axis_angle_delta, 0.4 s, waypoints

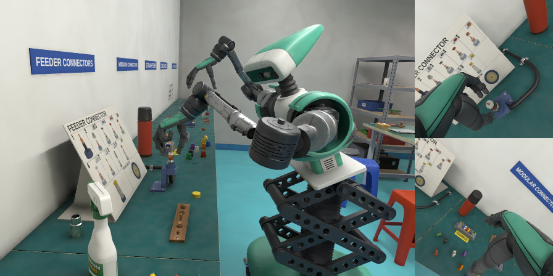R 465 -305 988, 0 1 -100, 100 0 0, 96, tips 15 -12 123, 21 106 124, 4 106 125, -13 107 122, -28 104 102. L 577 110 804, 4 2 -100, -97 26 -3, 40, tips 15 -19 124, 24 -74 126, 6 -74 126, -10 -41 60, -21 -39 55. Camera 519 1041 1075, -7 -97 -24, -100 6 5

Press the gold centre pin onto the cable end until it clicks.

right position: 0.0 0.0 0.0
left position: -0.1 0.0 1.7; rotation: 0.61 0.71 -0.36 0.1; gripper: 4.1; thumb: 0.0 0.0 0.0; index: 0.0 -0.1 0.0; middle: 0.0 -0.1 0.0; ring: 0.0 0.2 0.4; little: 0.0 0.0 0.3
